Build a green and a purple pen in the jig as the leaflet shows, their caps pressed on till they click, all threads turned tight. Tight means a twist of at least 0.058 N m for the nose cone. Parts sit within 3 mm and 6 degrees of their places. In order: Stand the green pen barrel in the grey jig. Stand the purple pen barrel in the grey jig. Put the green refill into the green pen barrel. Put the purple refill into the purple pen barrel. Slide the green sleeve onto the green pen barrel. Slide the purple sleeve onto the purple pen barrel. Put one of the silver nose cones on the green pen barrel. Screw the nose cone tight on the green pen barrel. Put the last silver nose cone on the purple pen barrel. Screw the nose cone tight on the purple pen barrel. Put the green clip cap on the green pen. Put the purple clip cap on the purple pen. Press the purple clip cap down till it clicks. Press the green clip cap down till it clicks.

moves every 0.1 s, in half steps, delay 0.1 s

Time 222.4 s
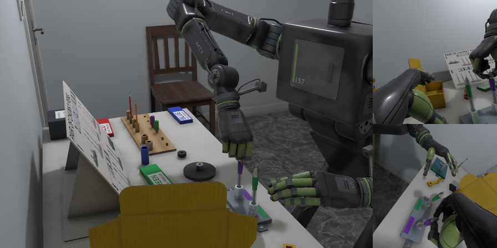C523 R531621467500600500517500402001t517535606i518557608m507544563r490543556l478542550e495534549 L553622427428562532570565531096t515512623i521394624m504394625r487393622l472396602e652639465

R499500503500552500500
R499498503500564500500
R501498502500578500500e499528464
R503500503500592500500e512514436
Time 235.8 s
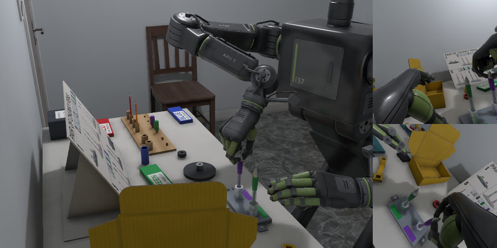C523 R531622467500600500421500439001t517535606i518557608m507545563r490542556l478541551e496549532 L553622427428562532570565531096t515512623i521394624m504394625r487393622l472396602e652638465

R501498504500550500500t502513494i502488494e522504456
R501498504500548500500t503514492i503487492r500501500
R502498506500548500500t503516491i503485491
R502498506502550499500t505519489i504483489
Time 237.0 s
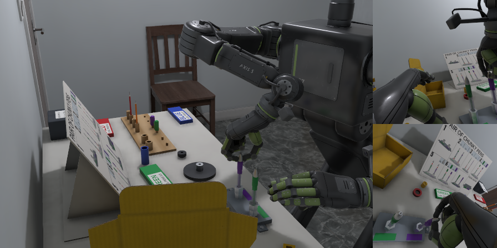C523 R531621467500600500400500505001t516535606i519558608m507545563r490543556l478542551e504552517 L553622427428562532570565531096t515512623i521394624m504394625r487393622l472396602e652639465

R501498504499534498500
R501498504500542500500e509520484
R502498506499540498500e502546489
R502498506499526498500
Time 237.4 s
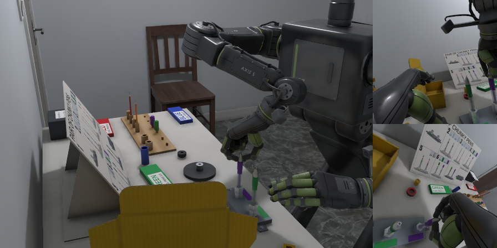C523 R531621467500600500405500531001t514536606i519558608m507545563r490543556l478542551e506555513 L553622427428562532570565531096t515512623i521394624m504394625r487393622l472396602e652639465

hold
hold
Rt508522485
Rt507517489i503483489
Rt502506497i500494497
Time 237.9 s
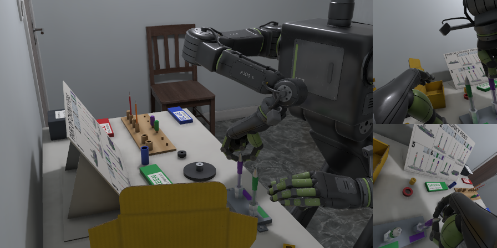C523 R531621467500600500406500535001t514536606i519558608m507545563r490543556l478542551e506556513 L553622427428562532570565531096t515512623i521394624m504394625r487393622l472396602e652638465

Rt500499500i500501500
Rt500497500i501503500
Rt499494502i500505500
Rt501494500i499507499m500499505r500498503l501498502
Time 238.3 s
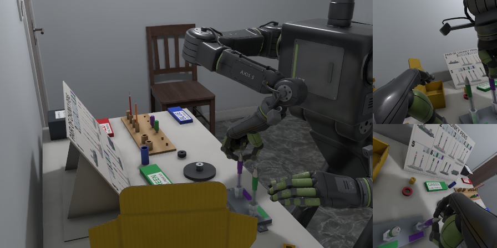C523 R532621468500600500406500535004t514533606i519560609m507545563r490543556l478542551e506556513 L553621427428562532570565531096t515512623i521394624m504394625r487393622l472396602e652638465

Rt503497500i499504500m500498507r500499503l500499503
Rt503500499m500499508r500498507l501498506
Ri499499500m499500506r500500504
Rt501501500m499501504r500500504l500500502
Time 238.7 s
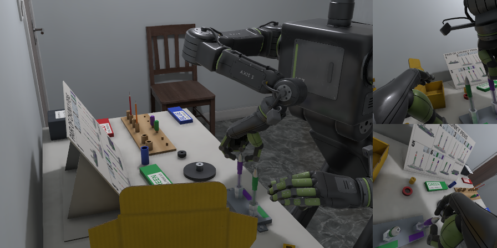C523 R532621467501600500406501535010t517529606i518565608m507543571r490541562l479540556e506556513 L553622427428562532570565531096t515512623i521394624m504394625r487393622l472396602e652638465

Rr500500502l500500502
Rr500500502
Rm500500501
R501498502500496500500r500499501l500500501
R501498502500480500500r500499501e498486505
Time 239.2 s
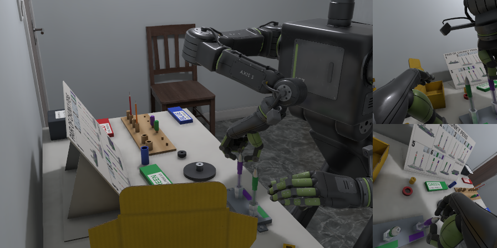C523 R532621467501600500406501535009t517530607i517564608m506543573r490541565l478539558e506556513 L553622427428562532570565531096t515512623i521394624m504394625r487393622l472396602e652638465

R499498503500458500500
R500498504500432500500r500500501l501500501
R500500504500410500500e471470547
R499498503500402500500
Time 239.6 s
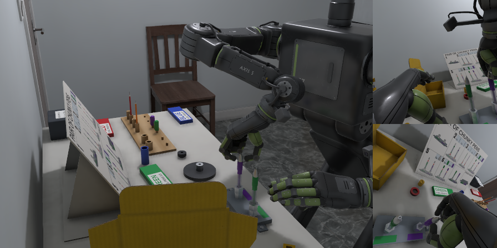C523 R531622467501600501400501497009t517530607i518564608m506543574r490540566l479539559e502551519 L553622427428562532570565531096t515512623i521394624m504394625r487393622l472396602e652638465

R499496503500400500500
R499498503499400498500e461482585
R499498503497402499500
R499498503498420501500
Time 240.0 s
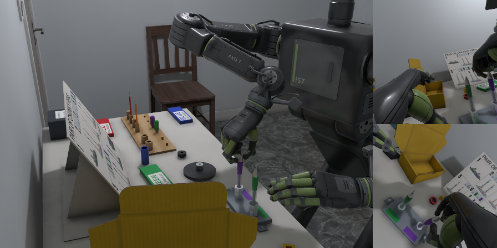C523 R531622467500600501428501430009t517530607i517564608m506543574r490540566l479539560e494547536 L553622427428562532570565531096t515512623i521394624m504394625r487393622l472396602e652639465

R501498502498442501500e483494553
R500498500499470498500
R500496500499490498500
hold
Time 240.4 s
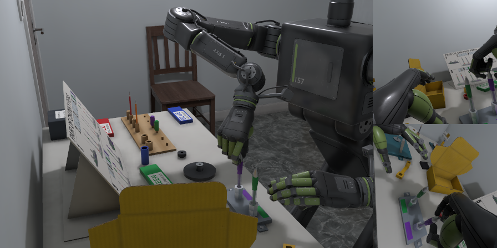C523 R531621467500600500457500410009t517530607i518564608m506543574r490540566l479539560e492546543 L553621427428562532570565531096t515512623i521394624m504394625r487393622l472396602e652638465

hold
Rt500505500i501494500
hold
Ri501494500
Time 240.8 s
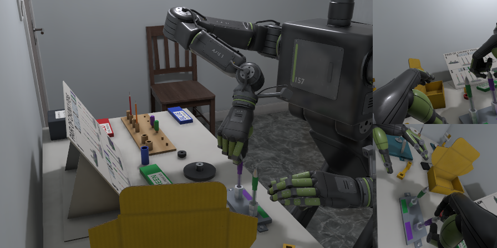C523 R531621467500600500457500410003t517534607i518560608m506543574r490540566l479539560e492546544 L553622427428562532570565531096t515512623i521394624m504394625r487393622l472396602e652638465

Ri500494500
Rt501501498i501496497r500500499l500500499
Rt502510493i503489492m500500498r500500497l500500498
Rt503518488i504483487m500500497l500500497
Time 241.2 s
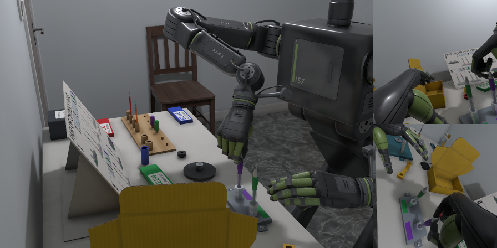C523 R531621467500600500457500410001t518534606i520557608m506543573r490540565l479539559e492546544 L553622427428562532570565531096t515512623i521394624m504394625r487393622l472396602e652638465

Rt502520488i503482487m500500497r500500497
Rt502521488i502479486m500500497r500500497l501501497
Rt503521487m500500497r500500497
Ri505479485m500500497r500500497l501501498
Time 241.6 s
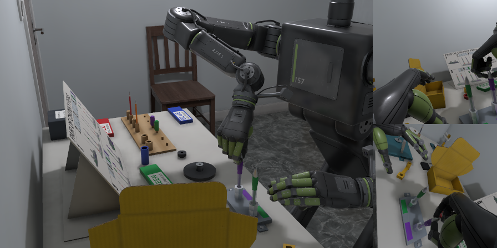C523 R531621467500600500457500410000t517535606i518557609m506544569r490540561l479540555e492546544 L553622427428562532570565531096t515512623i521394624m504394625r487393622l472396602e652638465

Ri505479484m500500497r500500497l500500498
hold
R501500504500504500500m500500497r500501497l500500498
R501500504500520500500
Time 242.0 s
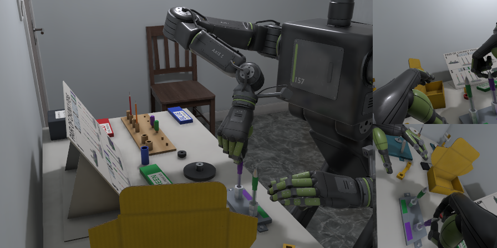C523 R531621467500600500456500410000t517535606i518557609m506544566r490541558l479540553e492546543 L553622427428562532570565531096t515512623i521394624m504394625r487393622l472396602e652638465

R501500504500538500500
R501500504500548500500m500501498r499501499l500501499
R501500504503550501500e516502451
R503500503502550499500
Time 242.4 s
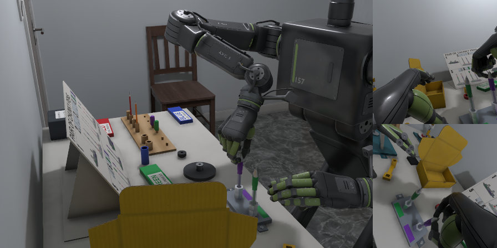C523 R531621467501600500431500428001t516535606i518557609m506544563r490542557l478541552e495547535 L553622427428562532570565531096t515512623i521394624m504394625r487393622l472396602e652638465

R503500503500550500500r500502499
R503500503500550500500e521504454
R503500503501550502500
R503500503501550502500
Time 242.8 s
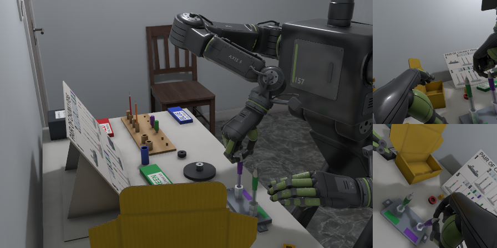C523 R531621467500600500410500457000t513536606i519557609m506545563r490543556l478541551e499548526 L553622427428562532570565531096t515512623i521394624m504394625r487393622l472396602e652639465

R502500506500546500500
R502500506502530499500
R502500506502512499500t510521486
hold
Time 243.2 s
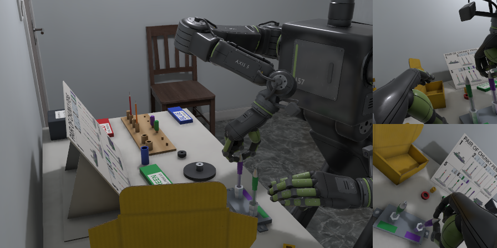C523 R531621467500600500402500478000t512536606i519557609m506545563r490543556l478541551e501550521 L553622427428562532570565531096t515512623i521394624m504394625r487393622l472396602e652639465

hold
Rt506511494i502488493
Rt499500500i500499500
Rt500498500i500502500
Rt500495500i499504500
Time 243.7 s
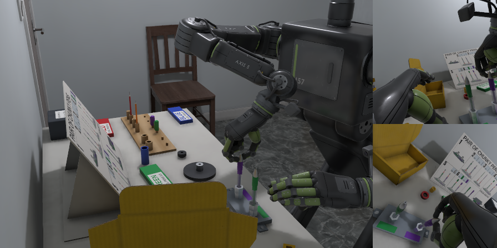C523 R531621467500600500402500478001t511535606i519558609m506545563r490543556l478541551e501550521 L553622427428562532570565531096t515512623i521394624m504394625r487393622l472396602e652639465

Rt502493500i499507499m500499503r500499502l500499502
Rt504496500i499506499m500500506r500498505l500499504
Rt504499501i499503500m500499507r500499504l500499503
Rt503501501m500500506r500497504l501499505
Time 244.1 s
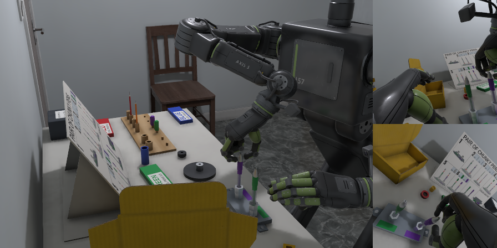C523 R531622467500600501402501478010t514529606i518564608m506544567r490542559l478540554e501551521 L553622427428562532570565531096t515512623i521394624m504394625r487393622l472396602e652639465

Rt502501500i500499500m500500505r500498504
Rl501499504
Rt501500500m500500502r500500502l500500502
Rr500500502
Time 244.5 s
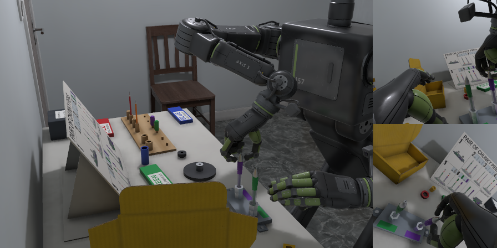C523 R531621467500600501402501478009t517530606i518564608m506544573r490540564l479539559e501551521 L553622427428562532570565531096t515512623i521394624m504394625r487393622l472396602e652639465

Rm500500501
R501498502500490500500
R499498503500474500500r500501501
R497498503498452501500e482484537
R497498503497430499500
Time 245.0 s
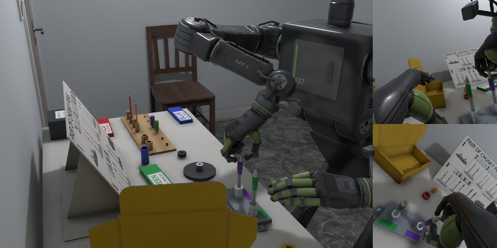C523 R531622467500600501406501465009t517530607i518564608m506543574r490540566l478539559e499549525 L553622427428562532570565531096t515512623i521394624m504394625r487393622l472396602e652639465

R499498503499418498500
R499498503500416500500e472488574
R501498502500424500500
R501498502498438501500
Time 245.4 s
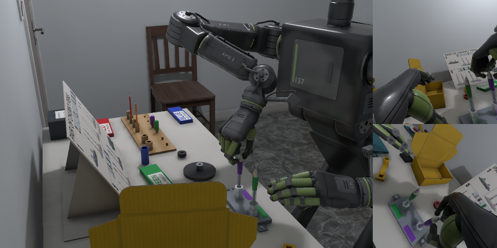C523 R531622467500600501441501419009t517530607i518564608m506543574r490540566l478539559e493547540 L553622427428562532570565531096t515512623i521394624m504394625r487393622l472396602e652639465

R500498500498462501500
R500498500500484500500
hold
R501498502499500498500
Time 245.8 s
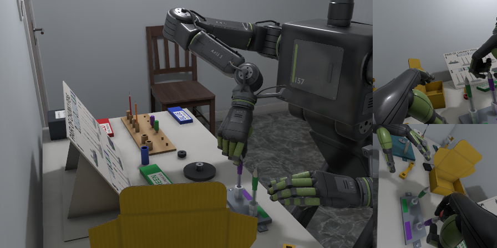C523 R531621467500600501462500407009t517530607i518564608m506543574r490540566l478539559e492547544 L553622427428562532570565531096t515512623i521394624m504394625r487393622l472396602e652639465

hold
hold
Rt500505500i500495500
hold
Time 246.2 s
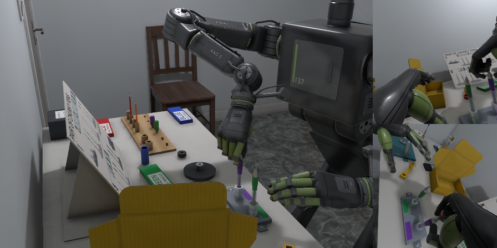C523 R531621467500600500462500407009t517530607i518564608m506543574r490540566l478539559e492547545 L553622427428562532570565531096t515512623i521394624m504394625r487393622l472396602e652639465

Ri500495500
Ri501495500
Rt500498499i500499499
Rt501506496i501492495m500500499r500500499l501500499
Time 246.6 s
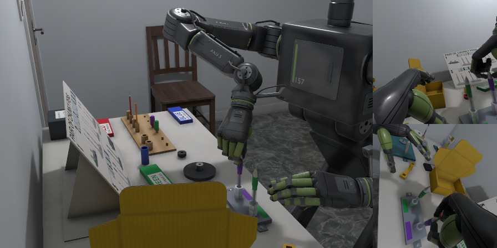C523 R531621467500600500462500408002t517534607i518558609m506543574r490540566l478539559e492547545 L553622427428562532570565531096t515512623i521394624m504394625r487393622l472396602e652639465

Rt502515491i503486490m500500497r500500497l501500497
Rt503520487i504481487
Rt503519488m500500497r500500497
Rt502517490i504483490m500500497r500500497l500500498
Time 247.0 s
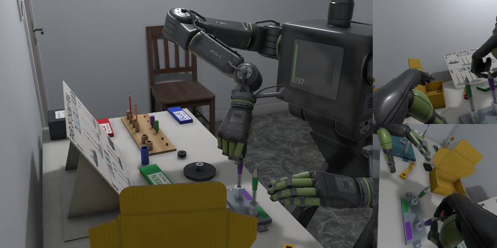C523 R531621467500600500462500408001t518535606i519558607m506544571r490540563l479539557e492547545 L553622427428562532570565531096t515512623i521394624m504394625r487393622l472396602e652639465

Rt501512493i502486492m500500497l501500498
Rt500508495i502490495m500500497r500500497l500501498
Rm500500497r500500497l500501498
Rm500500497l500500498
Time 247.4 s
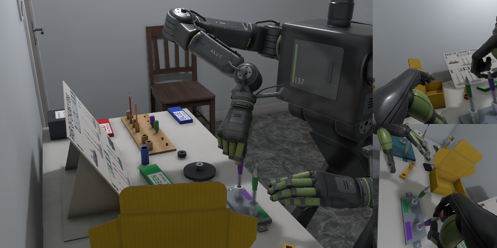C523 R531621467500600500462500408001t518535606i520557608m506544567r490540560l479540554e492547545 L553622427428562532570565531096t515512623i521394624m504394625r487393622l472396602e652639465

R501498502500502500500t501509495m500500497r500501497l500501498
R501498502500516500500
R501498504500536500500m500501498l500501498e510498469
R501498504500546500500r499501499l500501499
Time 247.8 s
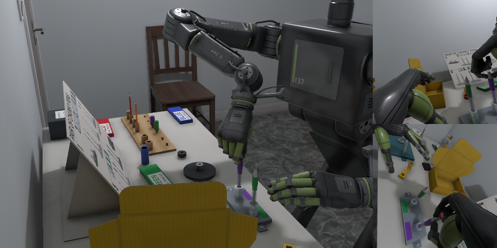C523 R531621467501600500454500411001t518535606i519557608m506544564r490541557l478541552e493547542 L553622427428562532570565531096t515512623i521394624m504394625r487393622l472396602e652639465

R503498501500548500500t501510495i501489494m500501499
R501500502500550500500t502509495i501490494r499502499
R501500504501550502500t503509496
R501500504503548501500t504511495i503488493e521502452
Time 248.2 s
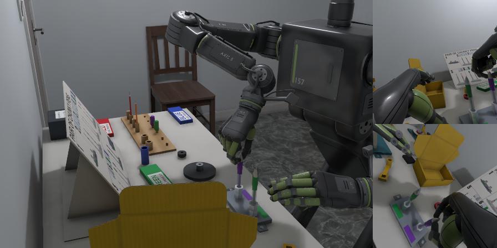C523 R531621467501600500426500433001t516535606i518557608m506545563r490542556l478542551e496549532 L553622427428562532570565531096t515512623i521394624m504394625r487393622l472396602e652639464

R501500504502548499500t504513493i503486491
R501498504500548500500t503516491i502484489
R503500501500548500500t504518490i501483488
R503500501500532500500t506520488i503481486
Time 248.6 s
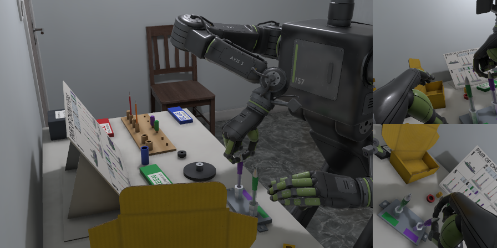C523 R531622467500600500407500463001t515535606i520557608m506545563r489543556l478542551e500550524 L553622427428562532570565531096t515512623i521394624m504394625r487393622l472396602e652639465

R501498504500514500500t507521487i504480485
hold
hold
Rt508518490i504482488
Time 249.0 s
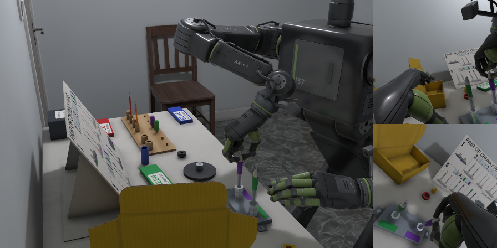C523 R531621467500600500404500474001t513535606i519557608m506545563r489543556l478542551e500551522 L553622427428562532570565531096t515512623i521394624m504394625r487393622l472396602e652639465

Rt503508496i501492495
Rt500499500i500501500
Rt500497500i500503500
Rt500495500i500505500
Rt502493502i499507500m500499504r500499504l501498502
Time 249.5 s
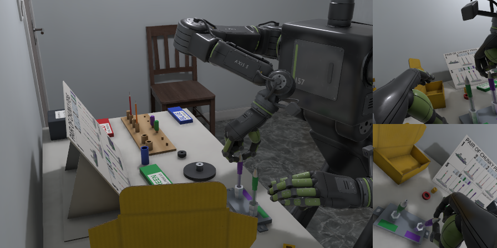C523 R531621467500600500404500474004t513533606i518559608m506545563r489543556l478542551e500551522 L553622427428562532570565531096t515512623i521394624m504394625r487393622l472396602e652639465

Rt503497501i499505500m500500506l500499503
Rt503500500i499502499m500500506r500498507l501498505
Rt502501499m500500506l500499504
Rm500499505r500501503
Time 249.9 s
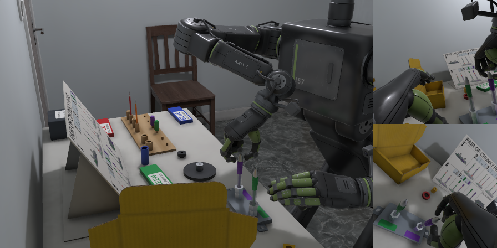C523 R531622467501600500404501474010t516529606i517565608m506544569r490541562l478540555e500551522 L553622427428562532570565531096t515512623i521394624m504394625r487393622l472396602e652639465

Rt501500500m500500502r500500502l500500502
Rm500500502r500500502
Rl501500502
Rt500497500i499502500
R500478504i500502500m500500501r500499501e501480504
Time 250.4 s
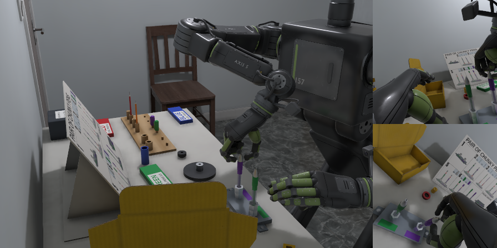C523 R531622467501600500404501473010t517529606i518565607m506544574r490541565l478540559e500551522 L553622427428562532570565531096t515512623i521394624m504394625r487393622l472396602e652639465

R498452505t500498500l500499501
R492434518500496500500
R482432537500492500500
R463456563500488500500
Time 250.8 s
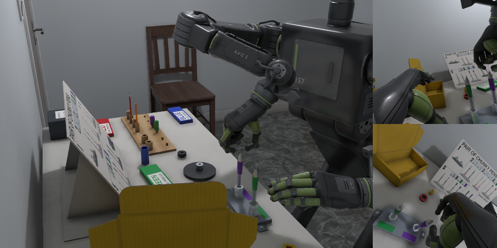C523 R530612469501600500404501472014t517527606i518567608m506544574r490540566l478539560e499543529 L553622427428562532570565531096t515512623i521394624m504394625r487393622l472396602e652638465

R450486585500482500500
R442506596500476500500e460502639
R442512598502472499500e470510654
R440514592503470497500e486520665
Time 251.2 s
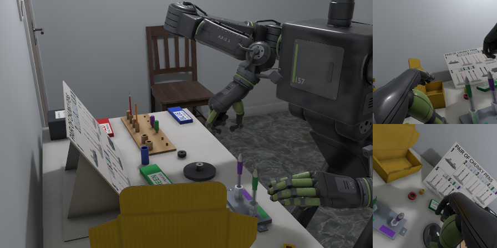C523 R519609487501600500409500458014t517527606i518567608m506544574r490540566l478539560e491543557 L553622427428562532570565531096t515512623i521394624m504394625r487393622l472396602e652639465

R436514588505470496500e501528677
R435514590502468495500e528536684
R435514595500466496500
R441514599497466499500
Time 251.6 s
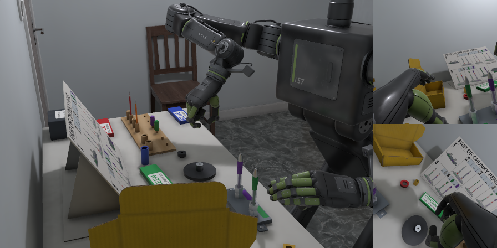C523 R505612506504600502422504438014t517527606i518567608m506544574r490540566l478539560e496551596 L553622427428562532570565531096t515512623i521394624m504394625r487393622l472396602e652639465

R449514604497466503500
R453514605496466506500
R452514601498466505500
R447514599500466504500
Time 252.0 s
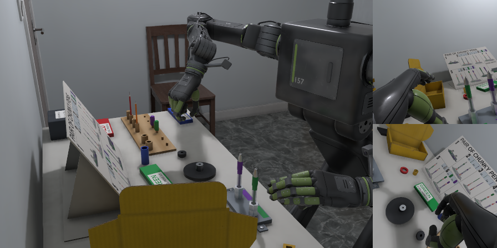C523 R494616528501600500439501420014t517527606i518567608m506544574r490540566l478539560e518563626 L553621427428562532570565530096t515512623i521394624m504394625r487393622l472396602e652639465

R444514596501466502500
R441514594501468502500e565528538
R441514594501468502500e544524522
R443514594501468502500e525516510
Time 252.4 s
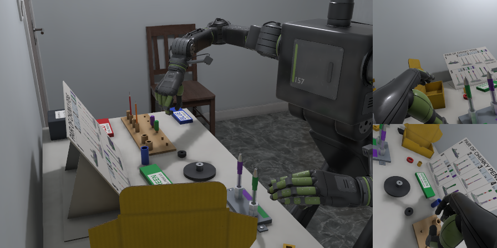C523 R482619549500600500459500409014t517527606i518567608m506544574r490540566l478539560e532569635 L553621427428562532570565530096t515512623i521394624m504394625r487393622l472396602e652639465

R445516593503470501500e513506506
R448524585502474499500e500502500
R456534572502476499500e490500495
R469540548501482502500
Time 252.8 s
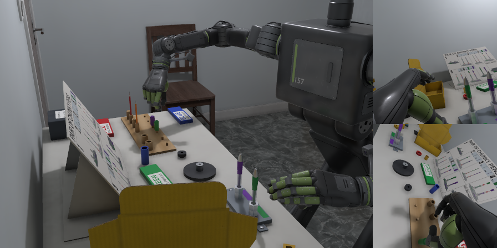C523 R470624569500600500478500402014t517527606i518567608m506544574r490540566l478539560e533570635 L553621427428562532570565530096t515512623i521394624m504394625r487393622l472396602e652639465

R487544522501488502500
R496532506
hold
hold
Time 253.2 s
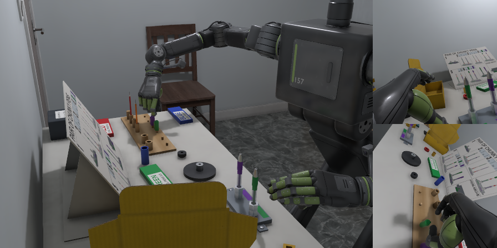C523 R467632574500600500486500401014t517527606i518567608m506544574r490540566l478539560e531570634 L553621427428562532570565530096t515512623i521394624m504394625r487393622l472396602e652639465

hold
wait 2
R500498496
R502498493
hold
